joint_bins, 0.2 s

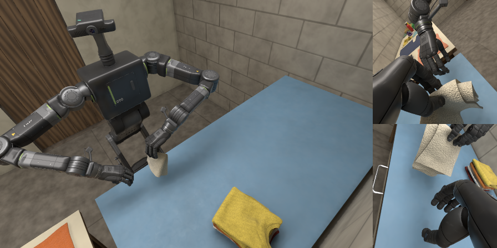R joints 43 81 -64 125 91 -38 -28, 335 -236 901, 4 8 -100, 47 88 9, 46, tips 15 16 124, 21 77 125, 4 77 125, -13 78 121, -27 80 109. L joints 76 31 -83 106 104 -43 -33, 366 -71 984, -4 -30 -95, 11 95 -30, 6, tips 15 -31 125, 23 -52 126, 4 -52 126, -13 -47 122, -27 -49 110. Torso joints 325. Base. Camera 956 -282 1712, -59 42 -69, 65 75 -9

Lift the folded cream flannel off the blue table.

128 128 128 128 128 128 128 122 128 128 128 128 128 128 128 128 128 128 128 128 128 128 128 136 134 134 131 132 120 135 0 128 128 128 128 128 128 128 128 128 128 128 128 128 128 128 128 128 128 128
